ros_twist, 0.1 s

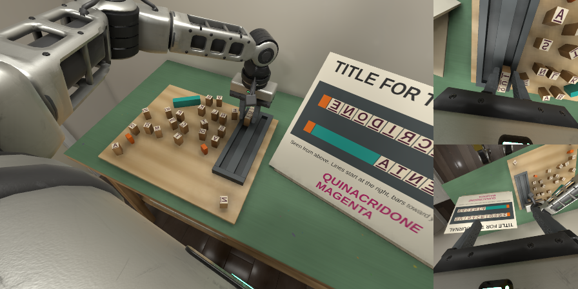R 403 28 463, 0 0 -100, 0 100 0, 110. L 521 184 55, 0 0 -100, -10 100 0, 28. Base. Head 32 53. Camera 103 39 496, 51 31 -80, 52 -85 0

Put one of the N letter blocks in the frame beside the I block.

right_twist: {linear: {x: 0.000, y: 0.000, z: 0.000}, angular: {x: 0.00, y: 0.00, z: 0.00}}
right_gripper: {position: 0.110}
left_twist: {linear: {x: -0.009, y: 0.032, z: 0.075}, angular: {x: 0.00, y: 0.01, z: 0.61}}
left_gripper: {position: 0.028}
cmd_vel: {linear: {x: 0.000, y: 0.000}, angular: {z: 0.00}}
head: {pan: 0.00, tilt: 0.00}
